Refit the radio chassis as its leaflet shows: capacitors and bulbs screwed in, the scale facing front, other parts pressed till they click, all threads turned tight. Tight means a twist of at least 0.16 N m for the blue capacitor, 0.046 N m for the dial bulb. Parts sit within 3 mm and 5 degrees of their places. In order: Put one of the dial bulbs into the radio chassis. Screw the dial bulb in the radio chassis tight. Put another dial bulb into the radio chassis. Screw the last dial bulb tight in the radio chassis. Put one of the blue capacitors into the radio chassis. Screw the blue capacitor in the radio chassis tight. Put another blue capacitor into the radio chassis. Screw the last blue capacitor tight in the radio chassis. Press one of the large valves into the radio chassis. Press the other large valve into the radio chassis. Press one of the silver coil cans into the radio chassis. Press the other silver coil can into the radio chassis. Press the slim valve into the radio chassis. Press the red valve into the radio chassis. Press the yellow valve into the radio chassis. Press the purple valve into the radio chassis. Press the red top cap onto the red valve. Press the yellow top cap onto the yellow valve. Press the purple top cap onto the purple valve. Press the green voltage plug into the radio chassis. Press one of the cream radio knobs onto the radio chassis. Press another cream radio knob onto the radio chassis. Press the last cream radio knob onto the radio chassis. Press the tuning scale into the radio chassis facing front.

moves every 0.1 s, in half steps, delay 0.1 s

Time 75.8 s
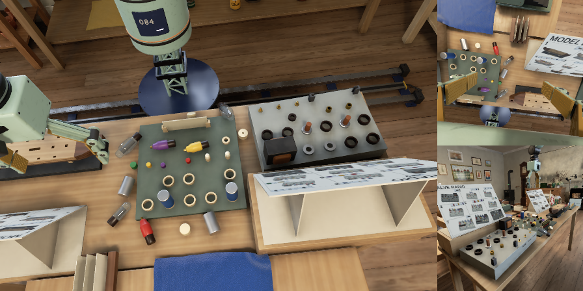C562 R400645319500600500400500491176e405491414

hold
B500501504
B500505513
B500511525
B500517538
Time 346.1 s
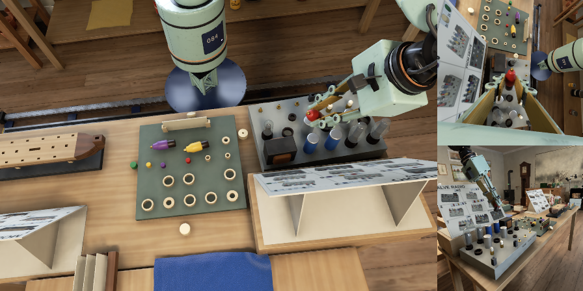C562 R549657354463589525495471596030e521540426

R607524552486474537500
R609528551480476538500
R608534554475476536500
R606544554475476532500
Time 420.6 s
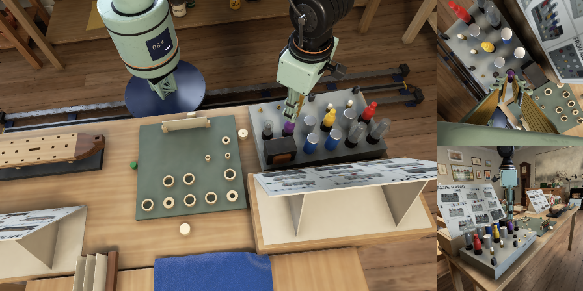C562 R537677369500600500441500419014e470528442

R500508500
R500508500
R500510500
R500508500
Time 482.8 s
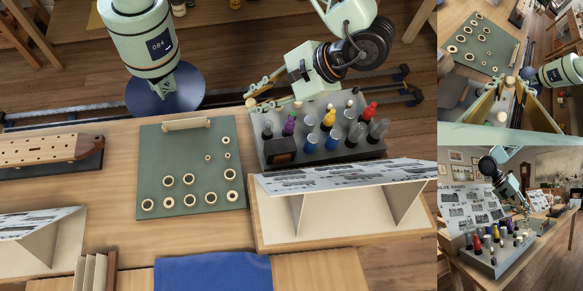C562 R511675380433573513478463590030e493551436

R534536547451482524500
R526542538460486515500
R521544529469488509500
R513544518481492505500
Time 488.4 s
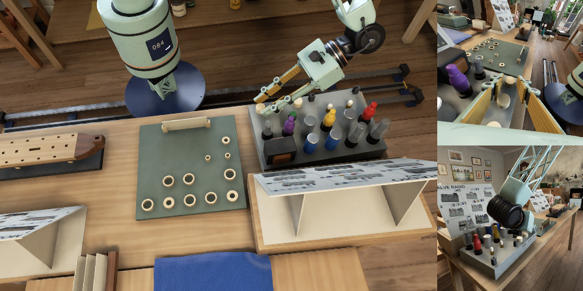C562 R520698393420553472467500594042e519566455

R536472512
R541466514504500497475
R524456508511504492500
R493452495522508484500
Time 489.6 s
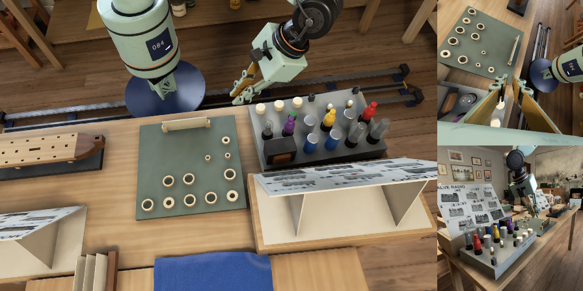C562 R496680388454588507476480595017e473527445

R395498486498514464500
R395508490492514465500
R394514493489516467500
R402526493488514474500
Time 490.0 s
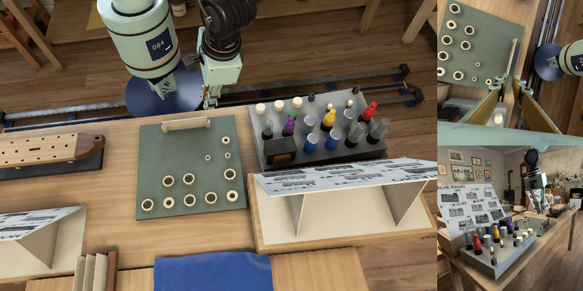C562 R476679385478597510480485597017e445512446

R418538497487512480500
R443546499488510488500
R465548499491506495500
R486542500
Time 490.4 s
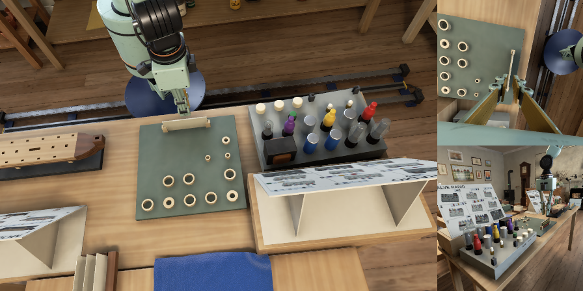C562 R455688384500600502489498599017e428508446

R496530501498500502500
R500518500
hold
hold
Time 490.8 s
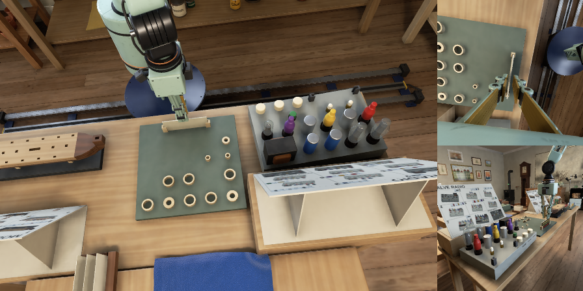C562 R453695384500600500490500600017e429510442

hold
hold
hold
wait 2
R500506500
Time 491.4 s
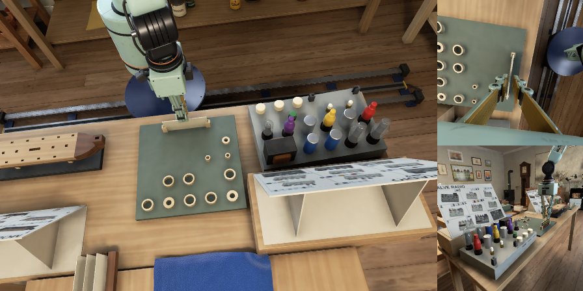C562 R453695384500600500490500600017e429510442

R500512500
R500524500
R500532500500500498500
R500536500
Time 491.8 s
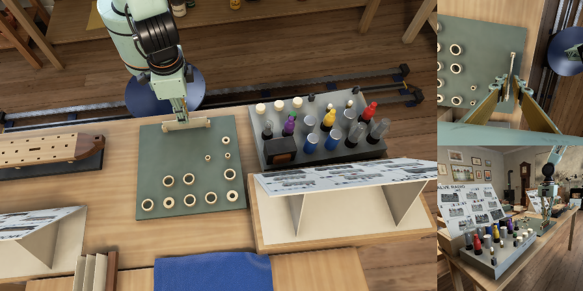C562 R453698384499600500490500600017e430512440

R500534500
R502526500
R500516500
hold
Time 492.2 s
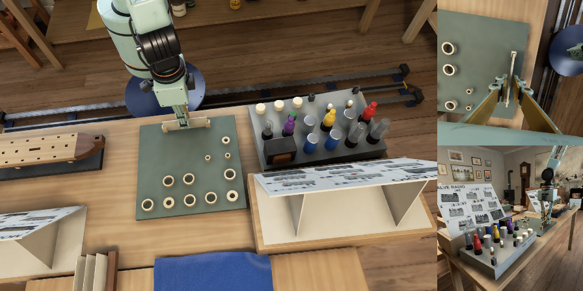C562 R453705384500600500490500600017e432516434

R500502498
hold
R500500500500500500483
hold
hold
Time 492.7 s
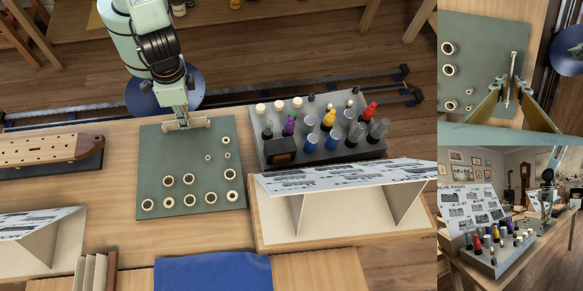C562 R453706384500600500490500600017e432516434

hold
hold
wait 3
R500490500
R500478500
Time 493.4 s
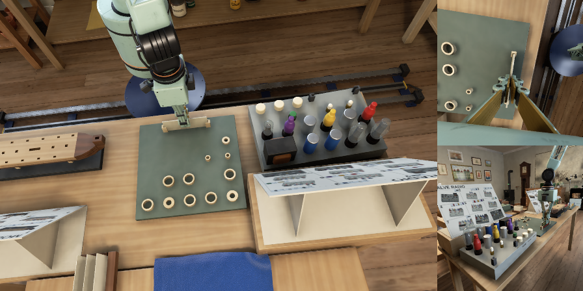C562 R453706384500600500490500600003e432516434

R500458500
R502440500
R504426499
R512420498
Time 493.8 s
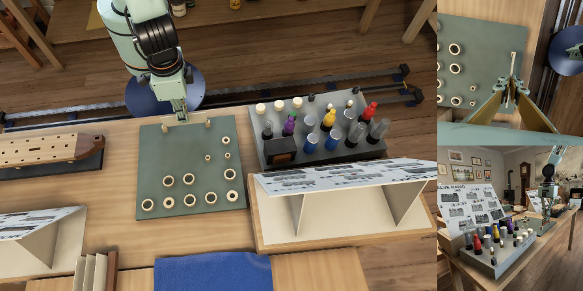C562 R453697384501600499490501600003e430511441

R535416492
R561412488502498502500
R585422486
R603434486502498500500
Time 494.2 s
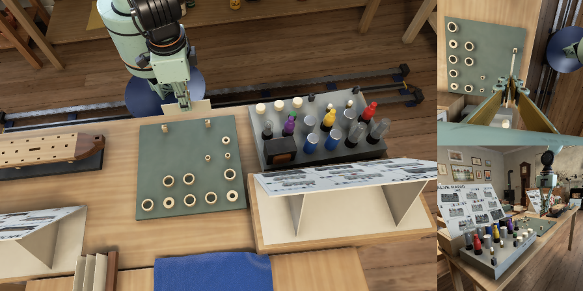C562 R460678382500600499490501599003e428504453

R617452485
R622464491500498498500
R625476496
R628482504499498496500
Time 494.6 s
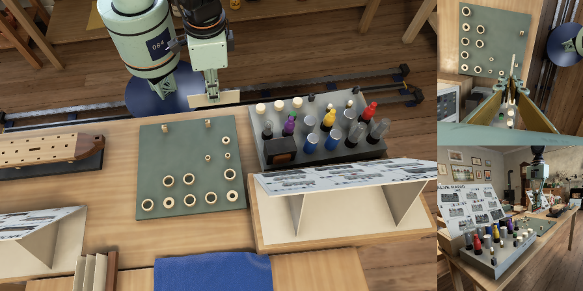C562 R484666380498600500489500599003e438505456

R629490508
R630494514501498496500
R628500518
R627506524499498494500
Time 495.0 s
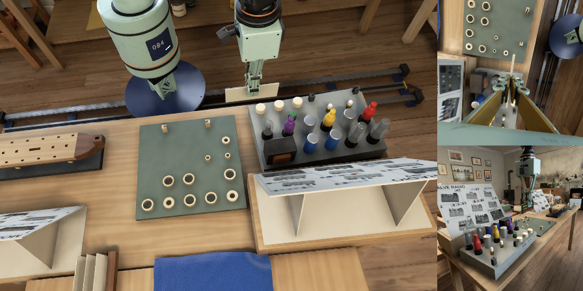C562 R512663381498600500488500599003e452510456

R626510529499496494500
R623514533
R621520537
R620524544501498496500
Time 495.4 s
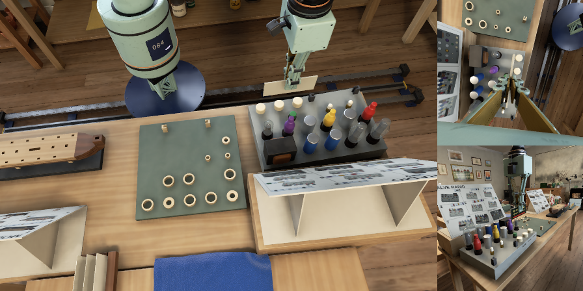C562 R535664386498600500486500599003e467517456

R614530545
R606534544499498496500
R589538540
R573540537
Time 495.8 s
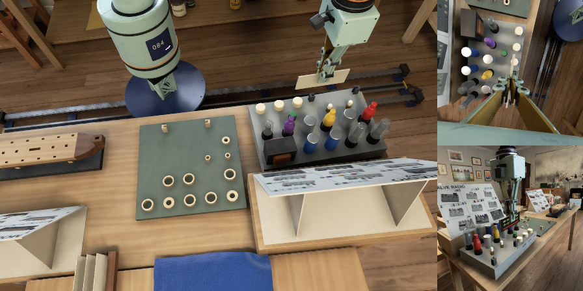C562 R560669395498600500485500599003e483527458

R555540530
R540542522
R527542514
R516540510
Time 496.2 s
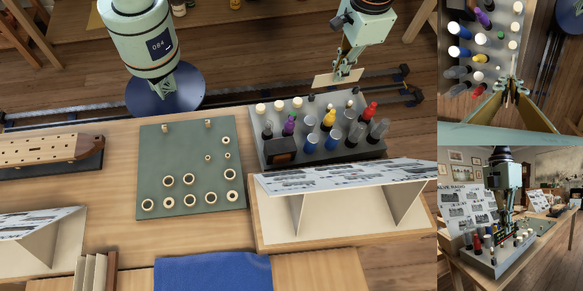C562 R576678403499600500484500599003e492533459

R507532505
R502522500
R500510500
hold
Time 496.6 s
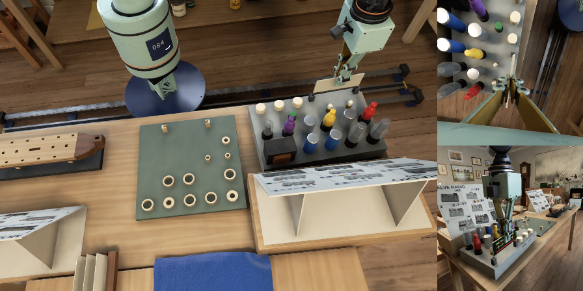C562 R578685404500600500484500599003e495536458

R500500500500498500500
hold
hold
hold
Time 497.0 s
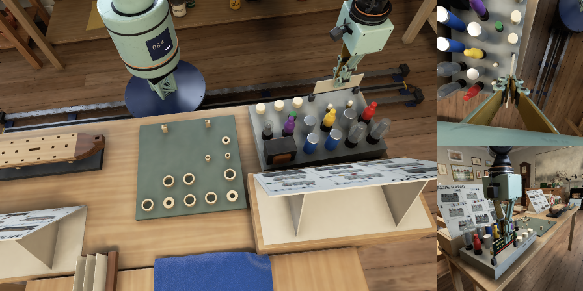C562 R578686404500600500484500599003e495536458

hold
R500502500
R500506498
R500510498
R500512498
R500510500
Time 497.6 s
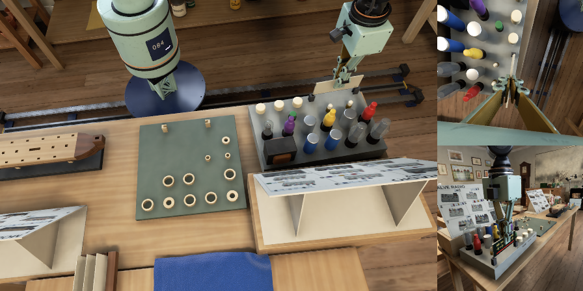C562 R578687403500600500484500599003e496537458

R500510500
R500510500
R500510500
R500510500
